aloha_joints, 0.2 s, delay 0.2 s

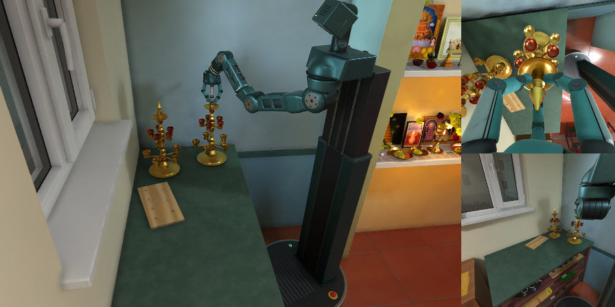R joints 72 64 71 11 -96 168, 287 -562 365, 0 0 -100, -58 82 0, 24, tips 0 -21 153, 17 10 152, -17 10 153. Torso joints 680. Base. Camera 948 925 1019, -40 -76 -51, -89 45 3
[1.256, 1.113, 1.244, 0.196, -1.680, 2.930, 0.16, 0.000, -0.021, 0.153, 0.017, 0.010, 0.152, -0.017, 0.010, 0.153, 0.680, 0.000, 0.000, 0.000]

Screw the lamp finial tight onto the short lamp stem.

[1.255, 1.114, 1.243, 0.200, -1.681, 2.923, 0.21, 0.000, -0.024, 0.153, 0.020, 0.012, 0.152, -0.020, 0.012, 0.153, 0.680, 0.000, 0.000, 0.000]
